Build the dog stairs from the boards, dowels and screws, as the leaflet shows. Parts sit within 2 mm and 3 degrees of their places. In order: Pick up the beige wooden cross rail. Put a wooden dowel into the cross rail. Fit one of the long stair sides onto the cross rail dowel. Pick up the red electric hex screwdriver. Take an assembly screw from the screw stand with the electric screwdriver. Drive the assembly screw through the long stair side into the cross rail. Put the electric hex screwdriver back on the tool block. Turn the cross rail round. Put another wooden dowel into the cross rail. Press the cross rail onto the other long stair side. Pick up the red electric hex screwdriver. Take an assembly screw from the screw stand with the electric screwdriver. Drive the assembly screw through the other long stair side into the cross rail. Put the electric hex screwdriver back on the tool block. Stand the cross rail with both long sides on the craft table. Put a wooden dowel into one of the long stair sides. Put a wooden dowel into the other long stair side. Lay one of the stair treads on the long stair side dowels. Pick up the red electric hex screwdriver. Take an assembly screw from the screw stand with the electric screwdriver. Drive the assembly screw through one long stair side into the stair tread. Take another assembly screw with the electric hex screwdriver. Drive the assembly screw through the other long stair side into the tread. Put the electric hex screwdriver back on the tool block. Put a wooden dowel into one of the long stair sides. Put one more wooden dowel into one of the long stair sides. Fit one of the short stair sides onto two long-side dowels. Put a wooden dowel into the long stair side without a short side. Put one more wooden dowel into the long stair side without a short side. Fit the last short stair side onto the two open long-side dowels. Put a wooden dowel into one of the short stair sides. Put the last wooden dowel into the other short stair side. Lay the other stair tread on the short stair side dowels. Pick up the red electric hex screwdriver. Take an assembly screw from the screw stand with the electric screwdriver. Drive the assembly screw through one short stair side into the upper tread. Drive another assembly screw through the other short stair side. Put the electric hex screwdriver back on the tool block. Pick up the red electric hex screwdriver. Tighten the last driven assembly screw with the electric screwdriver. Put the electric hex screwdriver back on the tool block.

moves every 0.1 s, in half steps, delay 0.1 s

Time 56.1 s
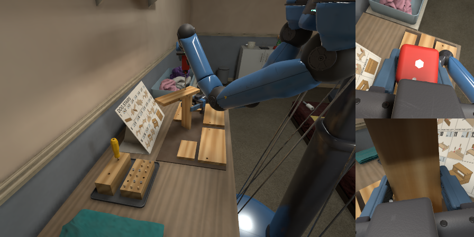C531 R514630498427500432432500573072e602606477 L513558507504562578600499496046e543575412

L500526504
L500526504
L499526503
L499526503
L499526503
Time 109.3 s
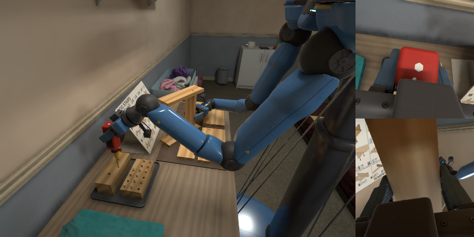C531 R519641490427502431569500427072e606608471 L435603391425564519525501597046e545603361

L552526535501512497500
L531532523
L514534511
L506520504500502500500
hold
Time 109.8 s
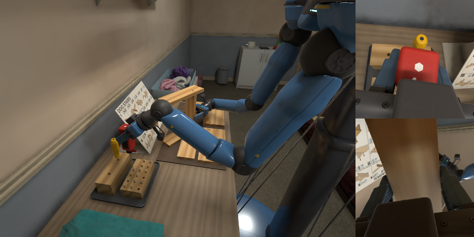C531 R519641490427502431569500427072e606608471 L445611398428565524532500595046e556607360

L502498499
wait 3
L500502500
L500508500
L502510499
L502508499
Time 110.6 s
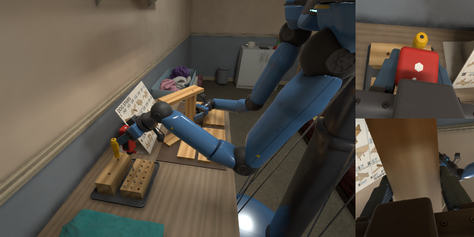C531 R519641490427502431569500427072e606608471 L445613397428565524532500595046e557607360

L502508499
L502508499
hold
hold
hold
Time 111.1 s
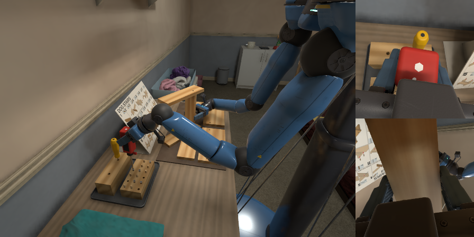C531 R519641490427502431569500427072e606608471 L445614397427564524532500595046e557607359

L500504500
L500504500
hold
hold
hold
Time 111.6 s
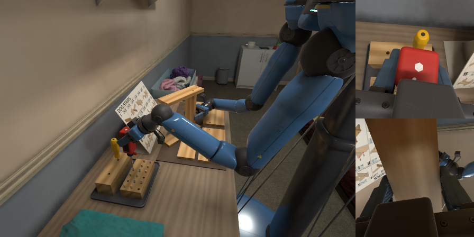C531 R519641490427502431569500427072e606608471 L445614397428564524532500595046e557607359

hold
hold
hold
hold
hold
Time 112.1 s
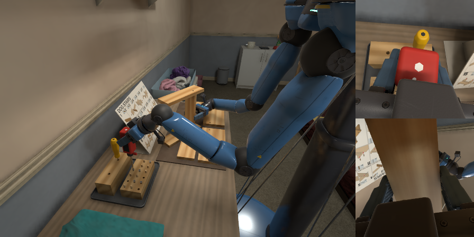C531 R519641490427502431569500427072e606608471 L445614397427564524532500595046e557607359

hold
hold
hold
hold
hold
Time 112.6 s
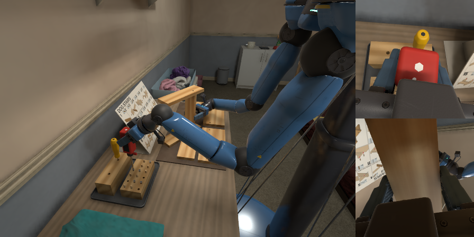C531 R519641490427502431569500427072e606608471 L445614397428564524532500595046e557607359

hold
hold
hold
hold
hold
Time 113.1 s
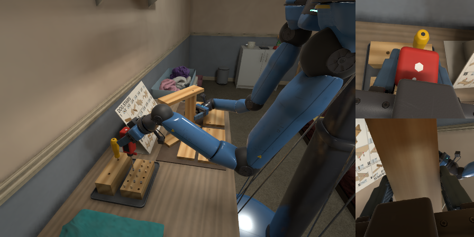C531 R519641490427502431569500427072e606608471 L445614397428564524532500595046e557607359

hold
hold
hold
hold
hold
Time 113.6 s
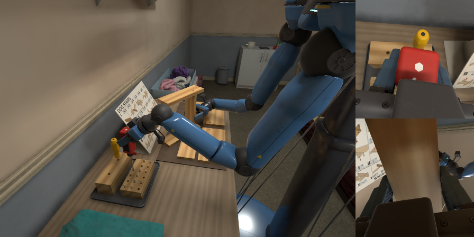C531 R519641490427502431569500427072e606608471 L445614397428565524532500595046e557607359

hold
L500496500
L500488500
L498478501
L500470500
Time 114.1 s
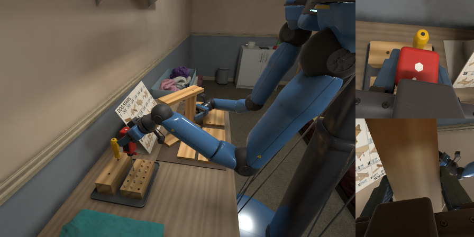C531 R519641490427502431569500427072e606608471 L445614397428565524532500595046e557607359

L500466500
L500464500
L500464500
L500464500
L500464500
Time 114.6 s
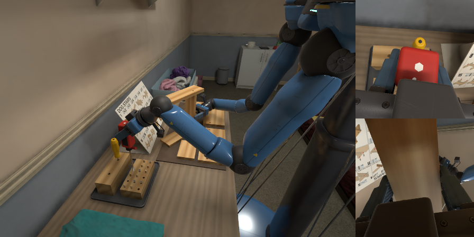C531 R519641490427502431569500427072e606608471 L445606397428565524532500595046e553606361

L502466499
L502478499
L500492500
hold
hold
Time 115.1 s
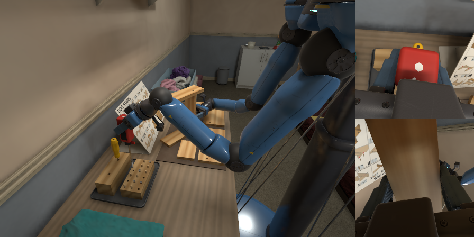C531 R519641490427502431569500427072e606608471 L444599397428565524532500595046e550605362

hold
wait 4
L504476513500502500500
L509454529501508502500
L515442555501514506500
L519442577500520509500
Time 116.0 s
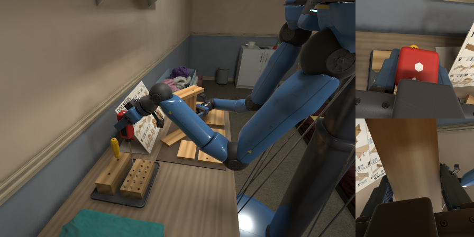C531 R519641490427502431569500427072e606608471 L445595400428564526535500594046e548604363

L522442587500522509500
L524440586502524508500
L525438585503524510500
L529438584501522511500
L531440583500522509500
